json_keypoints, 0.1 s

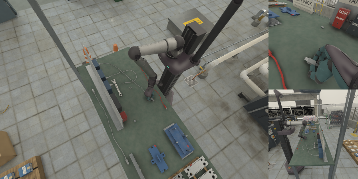R 325 185 -4, -13 42 -90, 93 36 3, 5, tips 18 32 106, 18 61 108, 7 43 74, -10 40 66, -21 39 60. Base. Camera 763 498 1227, -25 -36 -90, -87 49 5
{"arm": {"points": [340.5, 134.7, 104.1, 313.1, 180.8, -3.9, 336.3, 189.7, -3.2], "thumb": [18.2, 32.4, 105.9], "index": [17.9, 61.1, 107.9], "middle": [6.6, 43.3, 74.3], "ring": [-9.7, 39.9, 66.3], "little": [-21.4, 39.2, 59.5]}, "base": [0.0, 0.0, 0.000]}

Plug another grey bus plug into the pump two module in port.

{"arm": {"points": [340.4, 134.7, 103.6, 315.3, 181.8, -4.4, 334.0, 188.9, -3.7], "thumb": [19.2, 45.1, 99.3], "index": [21.0, 47.3, 99.8], "middle": [6.6, 43.3, 71.8], "ring": [-9.8, 40.4, 63.9], "little": [-20.4, 39.2, 56.6]}, "base": [-0.1, 0.0, 0.000]}
